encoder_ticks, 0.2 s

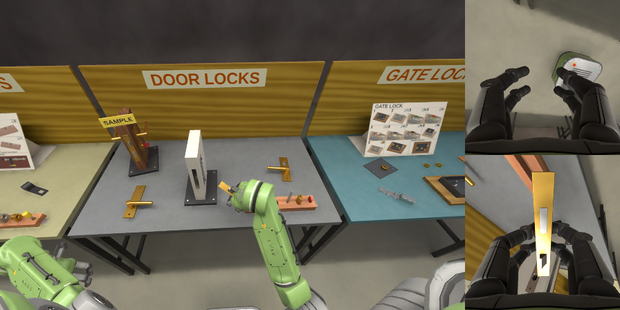R joints -23 -18 39 110 135 120 13, 490 -42 158, 54 15 -83, -73 57 -37, 7, tips 19 -10 145, 18 13 146, -18 12 146, -18 -11 145. L joints 60 -9 58 44 43 -124 87, 277 542 -24, -7 -11 -99, 24 -97 9, 42, tips 18 29 147, 18 -29 147, -18 -29 147, -18 29 147. Torso joints 761. Base. Head -3 45. Camera 113 -3 761, 70 -3 -71, -5 -100 0
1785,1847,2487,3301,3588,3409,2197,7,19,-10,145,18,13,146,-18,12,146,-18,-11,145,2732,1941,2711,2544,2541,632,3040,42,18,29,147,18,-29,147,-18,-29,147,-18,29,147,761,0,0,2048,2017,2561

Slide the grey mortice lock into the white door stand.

1697,1825,2425,3374,3576,3287,2400,0,18,29,115,18,-40,96,-18,-40,98,-18,39,99,2733,1941,2711,2545,2542,632,3039,42,18,29,147,18,-29,147,-18,-29,147,-18,29,147,761,0,0,2048,2017,2561
